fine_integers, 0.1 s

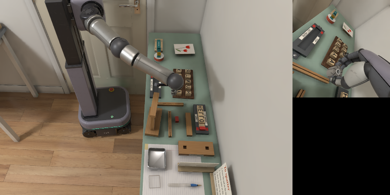R 462 -492 144, 0 0 -100, 42 91 0, 23, tips 13 20 104, 20 56 105, 6 56 105, -8 36 47. Base. Camera 234 -1249 1075, 7 61 -79, 99 -11 0
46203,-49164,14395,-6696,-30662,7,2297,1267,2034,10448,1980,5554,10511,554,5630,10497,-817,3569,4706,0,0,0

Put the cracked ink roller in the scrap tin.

46228,-49035,14425,-6703,-30655,21,826,1380,3409,10135,1887,4908,10332,534,5055,10285,-815,3573,4699,-97,-572,0
